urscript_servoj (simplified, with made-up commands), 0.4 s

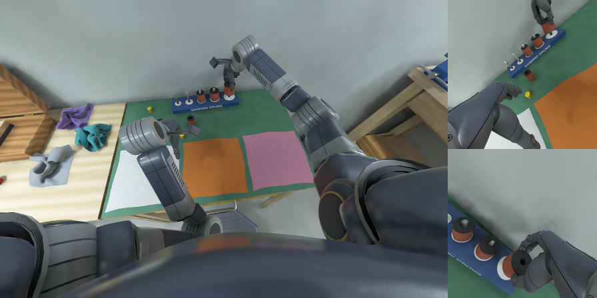R joints 16 71 -61 53 43 -66 23, 708 -124 918, -1 0 -100, 99 12 -1, 45, tips 15 15 124, 24 75 125, 6 76 125, -10 42 56, -22 42 51. L joints -75 34 65 127 -33 -98 -14, 411 117 925, 0 0 -100, -100 0 0, 96, tips 15 12 123, 21 -106 124, 4 -106 125, -13 -107 122, -28 -104 102. Torso joints 551. Base. Head -8 61. Camera 99 -10 1394, 48 -7 -87, -14 -99 0
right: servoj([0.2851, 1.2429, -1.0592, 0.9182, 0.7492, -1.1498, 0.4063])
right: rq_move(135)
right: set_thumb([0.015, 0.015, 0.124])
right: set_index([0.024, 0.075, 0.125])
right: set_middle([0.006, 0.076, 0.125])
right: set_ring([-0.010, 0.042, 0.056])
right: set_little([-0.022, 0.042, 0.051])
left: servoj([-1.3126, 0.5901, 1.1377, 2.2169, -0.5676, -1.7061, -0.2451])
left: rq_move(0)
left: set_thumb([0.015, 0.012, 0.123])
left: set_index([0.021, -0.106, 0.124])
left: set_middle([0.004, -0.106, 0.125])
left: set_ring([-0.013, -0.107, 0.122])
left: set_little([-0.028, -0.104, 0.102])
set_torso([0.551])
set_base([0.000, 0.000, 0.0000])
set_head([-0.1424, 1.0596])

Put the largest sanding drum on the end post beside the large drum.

right: servoj([0.2821, 1.2079, -1.0651, 0.9036, 0.7289, -1.1117, 0.4046])
right: rq_move(174)
right: set_thumb([0.016, 0.036, 0.120])
right: set_index([0.023, 0.064, 0.124])
right: set_middle([0.006, 0.065, 0.122])
right: set_ring([-0.011, 0.043, 0.056])
right: set_little([-0.021, 0.042, 0.051])
